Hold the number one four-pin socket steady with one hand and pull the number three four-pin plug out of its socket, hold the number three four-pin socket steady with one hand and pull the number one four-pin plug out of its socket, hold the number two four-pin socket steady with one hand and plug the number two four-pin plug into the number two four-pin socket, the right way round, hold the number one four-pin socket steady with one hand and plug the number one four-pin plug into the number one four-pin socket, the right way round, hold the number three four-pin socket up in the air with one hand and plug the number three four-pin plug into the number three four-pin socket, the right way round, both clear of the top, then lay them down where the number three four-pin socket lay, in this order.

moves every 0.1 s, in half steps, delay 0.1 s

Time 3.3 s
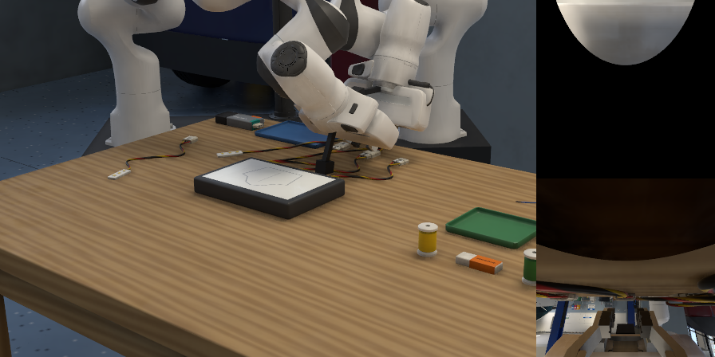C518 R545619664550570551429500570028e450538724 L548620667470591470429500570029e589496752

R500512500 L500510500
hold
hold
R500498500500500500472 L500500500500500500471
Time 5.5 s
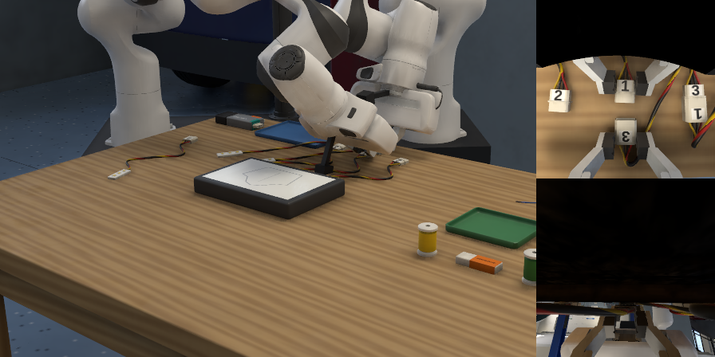C518 R545621663551571549431501572020e450537725 L553622672471591470428500570022e591495754

R498498505504494498500 L503494507498502501500
hold
L500498500
hold
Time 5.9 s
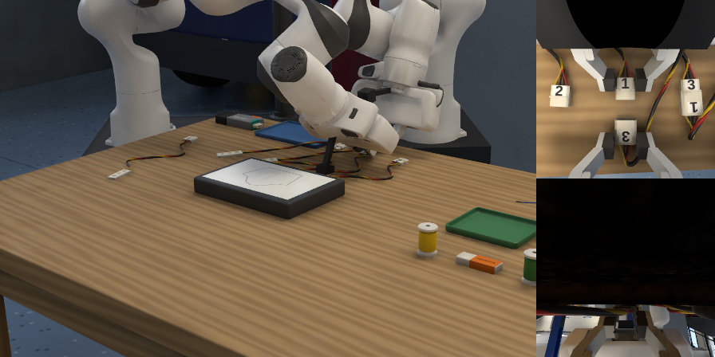C518 R545620663551569551429500570020e450538724 L554621673470591470429500570022e591495755

hold
hold
R493502494500504500500 L499486503506498493500
R484502487500508500500 L497472508513496488500
R479500485500510500500 L493462516511492485500
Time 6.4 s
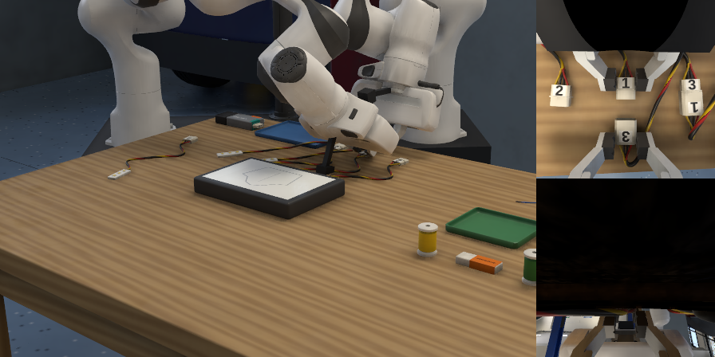C518 R544621663551569550430500571020e449538724 L554619673474593473428500569022e589493760

R486500486500508500500 L491460521509484485500
R489502494500506500500 L483456527508478488500
R490502491498506501510 L479454528508478488500
R493502492498504501508 L477470533506472489500
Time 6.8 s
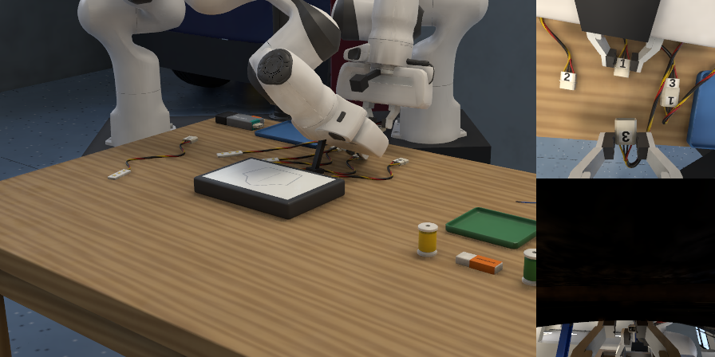C518 R541621660555569547435500576020e447536724 L551610678487596477419503559022e590489772

L468486537501466491500
L462498539498462490500
L461500542496460491500
L455500544495458493500
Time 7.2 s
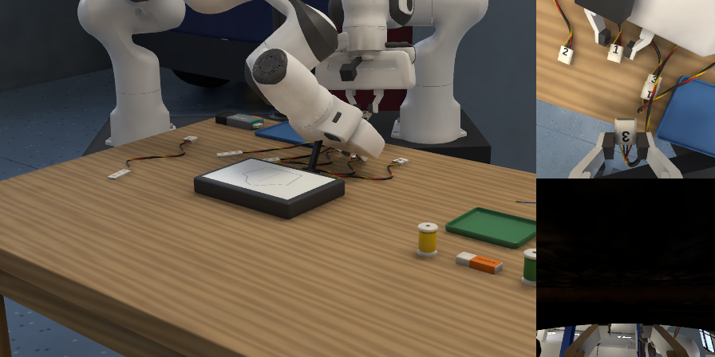C518 R540621659555570546435500576028e447536724 L544607686502597475407510534022e589488778

L452500546493454494500
L445508546490450496500
L441516546488448498500
R497490497 L436524545487450501500
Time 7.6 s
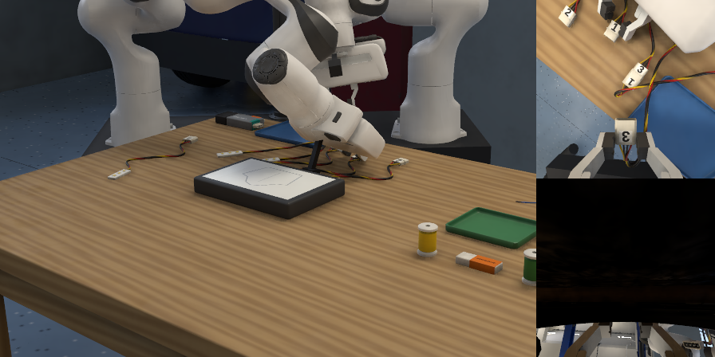C518 R540621660555570546435500576028e447536724 L533608696516595471401516497022e585488778

R493472494 L432528541486448502500
R485458500500498500500 L441532535487456505500
R476458516500494500500 L458534524487472510500
R475468528501492502500 L477528514489486511500
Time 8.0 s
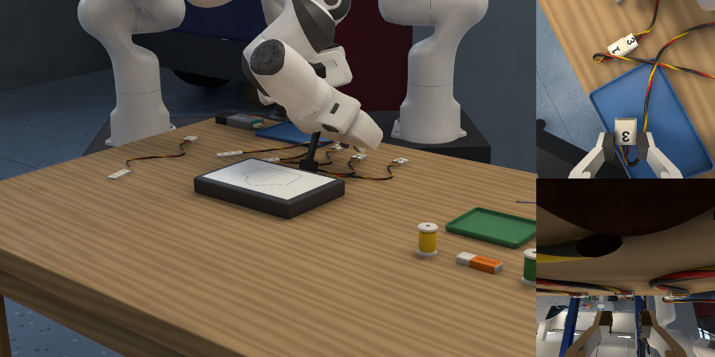C518 R538615659554570547435501576028e445530726 L520614705524592469409511460022e580491770

R479482528501490502500 L489520505492496507500
R482494525502492499500 L498514501496500506500
R484496524502492499500 L501516502498500505500e490504497
R485494526500492500500 L498514501495498504500e481502508
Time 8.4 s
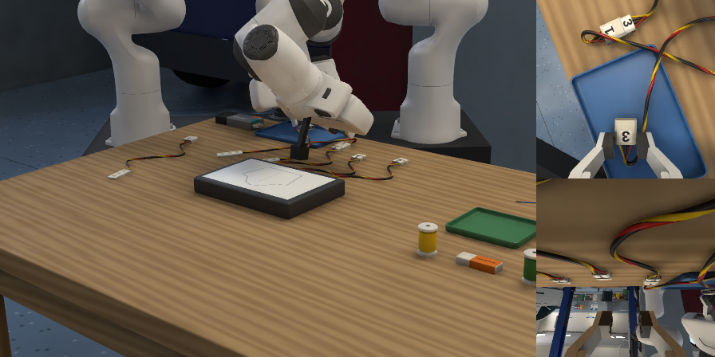C518 R533611665552569550430500572028e442525728 L517619706520591465410503457022e579492767

R485494528500492500500 L497508499494498502510e480502515
R482498529500492500500 L498502501496500502505
R485500526501494502500 L500498500
R493500516501496502500
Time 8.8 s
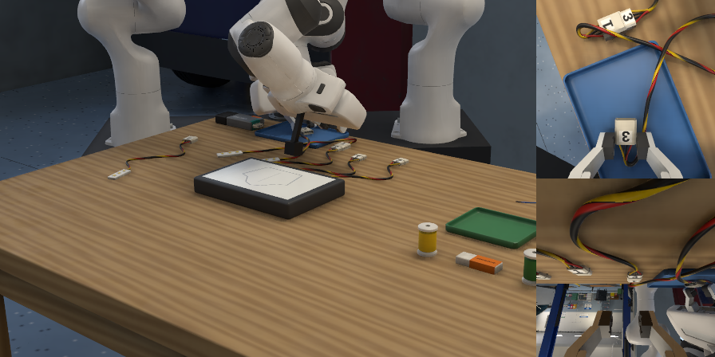C518 R529611672549570553426500567028e440520731 L517620706519591462410500456023e576492769

hold
hold
R500500500
hold
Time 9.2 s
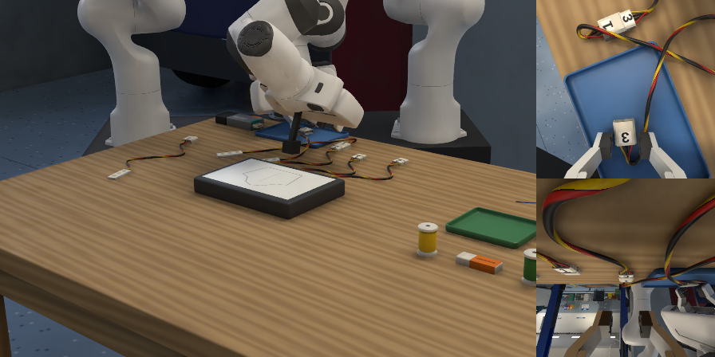C518 R529610673548570554425500566028e440520731 L517620706519591462410500456027e576492769

hold
hold
hold
L498482505508496493500
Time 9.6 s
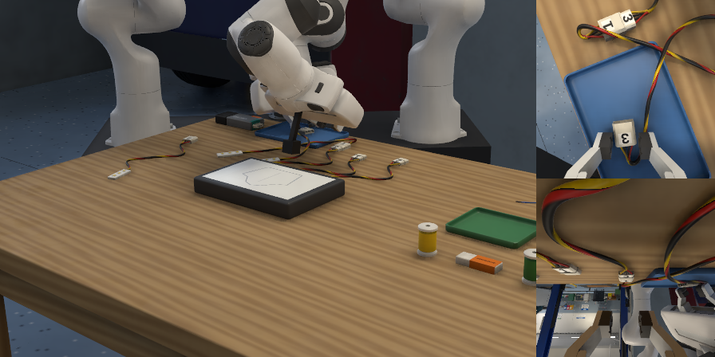C518 R529611673547570554425500566028e440520731 L517620706519591462410500456027e576492769

L497466510518496482500
L505458502525512481500
L520462490530530488500
L534474473527544498500
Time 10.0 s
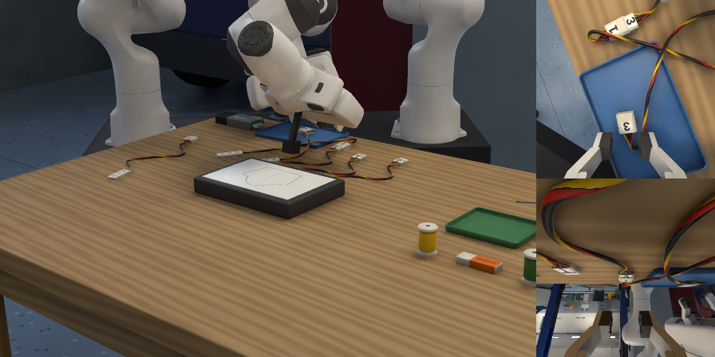C518 R529611673547570554425500566028e440520731 L518613706527593474409517463027e579490773

L541488462523556504500
L545496456517560510500
L543498457510560513500
L540502460506558515500
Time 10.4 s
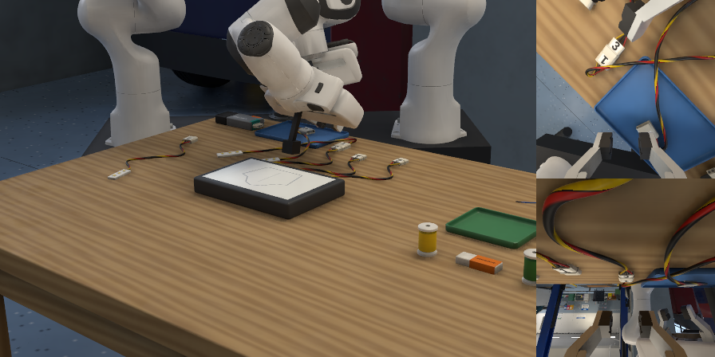C518 R529611673548570554425500566028e440520731 L527611698514597480401515507027e585489774

L535502464502550514500
L528502469496542512500
L525502472495538513500
L524502473495538513500
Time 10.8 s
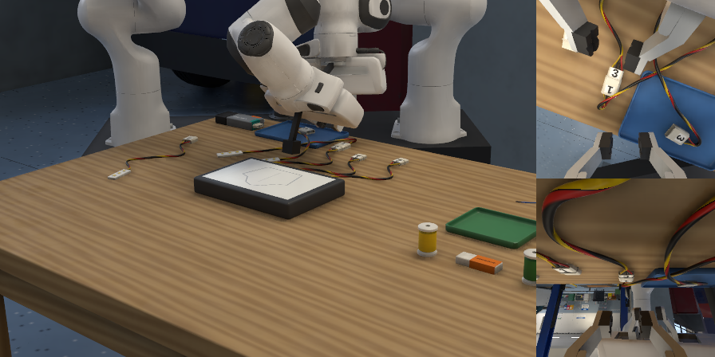C518 R529611673547570554425500566028e440520731 L534611690495598479410505544027e587489773

L521502478492530512500
L515500483489522511500
L514500486487518512500
L508500488487514512500
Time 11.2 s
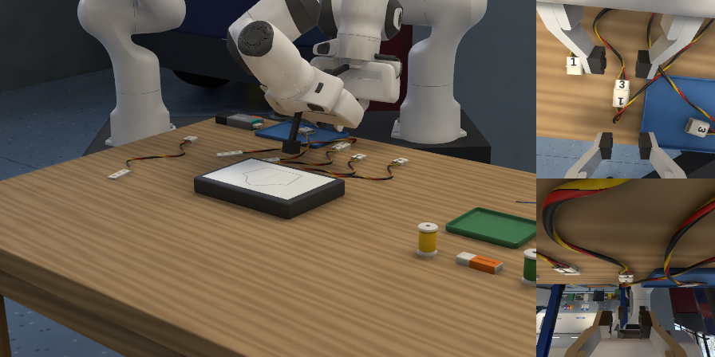C518 R529611673547570554425500566028e440520731 L538611686481595476422500562027e587489772

L503502492487506510500
L501502497489502509500
hold
L498504501498500501500
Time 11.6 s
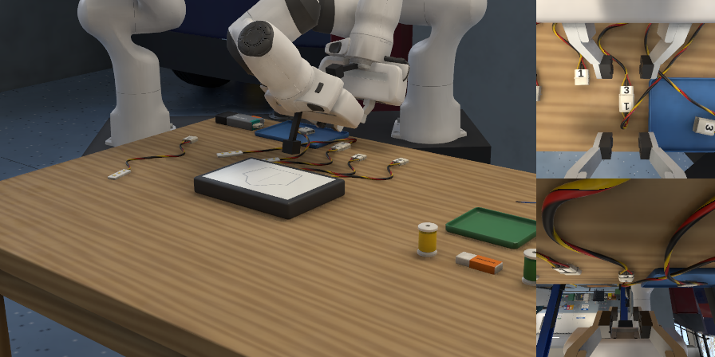C518 R529611673547570554425500566028e440520731 L540611685472591469425500567027e584490772

hold
hold
R506512508 L490510491
R512524514 L482520483
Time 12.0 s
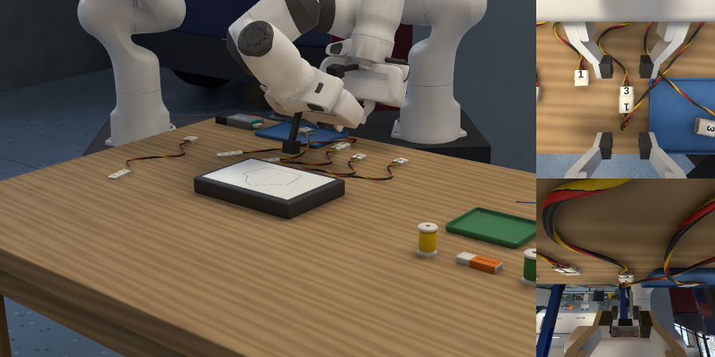C518 R529611673548570553425500567028e441520731 L539611684472590468425500566027e583490770

R514532518502498499500 L478528479500498500500
R513530516 L478528479
R508526510 L485526485
R504522505 L495522493
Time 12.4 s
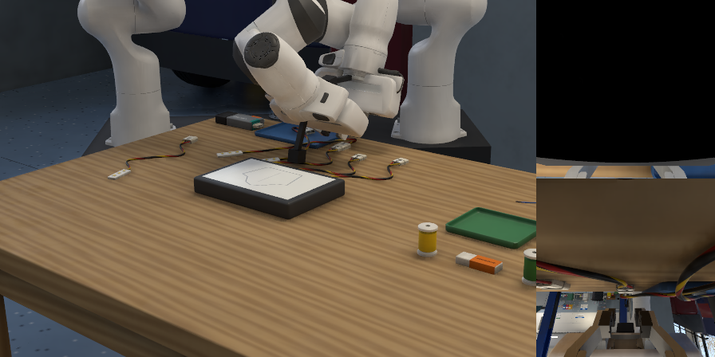C518 R532617676547569555425499566028e442522730 L535617680472591468425500566027e578494762

R501520502 L497518499
R500518500 L498518501
R500510500 L500512500
hold
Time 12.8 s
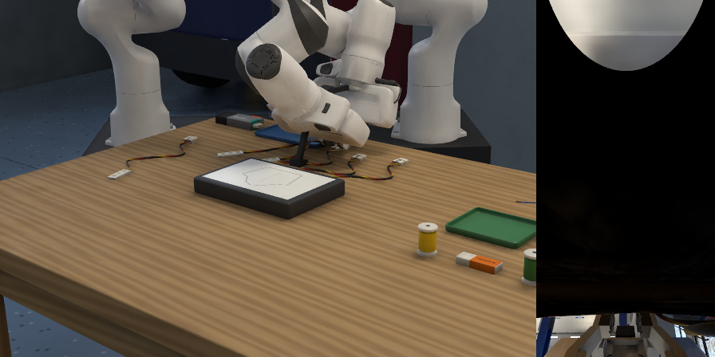C518 R532621677547569555425500566027e443524729 L534621679472590468425500566028e577496759

hold
R499500498500500500472 L502506499502500499472
hold
hold
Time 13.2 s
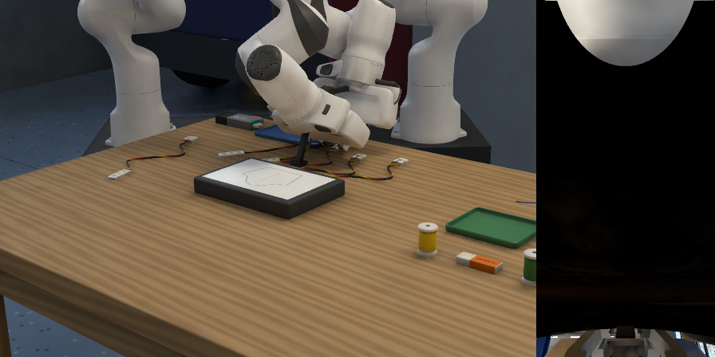C518 R532621677547569554425500566028e443524729 L534621679471590468425499566028e577496759

hold
L502508499499498498500
R501504502500498500500
L502510499
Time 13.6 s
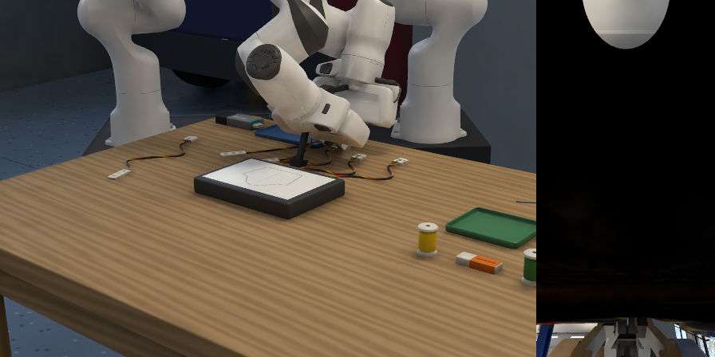C518 R532621676548569554425500566020e443524729 L534620679472590468425500566003e577495759

hold
hold
hold
hold
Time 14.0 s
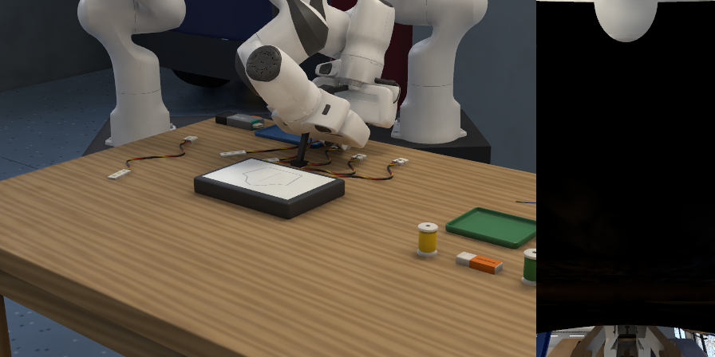C518 R532621676548569555424500565020e443525729 L534620679472590467424500565003e577496759

hold
L505508502503500497528
L505506502
hold
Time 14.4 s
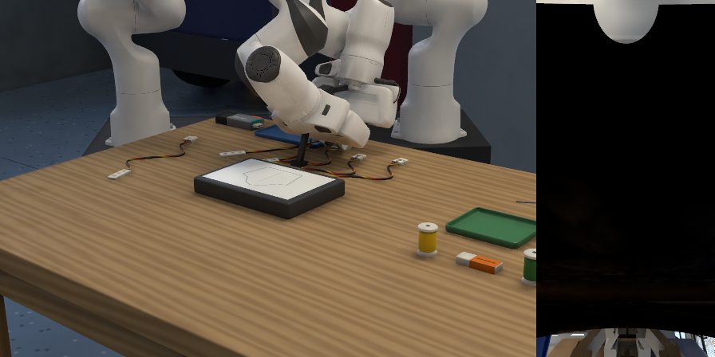C518 R532621676548568555425500566020e443525728 L534620679472590467424500565003e577495759

L506506504502500499500
L511506515499502503500
R501502502498502501500 L521500520495502504500e508496503
R501502502500512500500 L528498521494512507500e509490516
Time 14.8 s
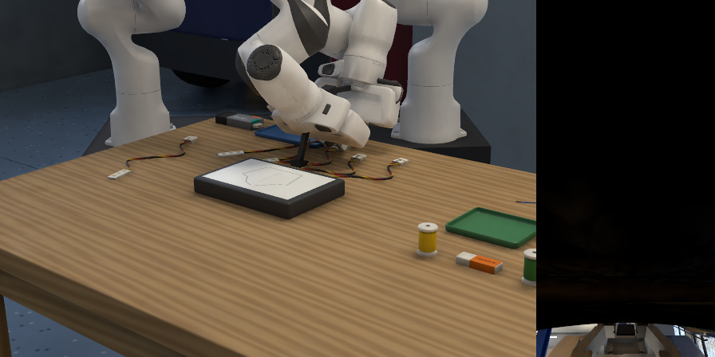C518 R532621676547570554425500566020e443524729 L537621682471589466425500566031e578495759

R502500499500526500500 L527494517493526509500
R501500497500534500500 L526494505495532509500
R502500499500534500500 L520494496498534505500
R499500498498524501500 L513496495499526503500
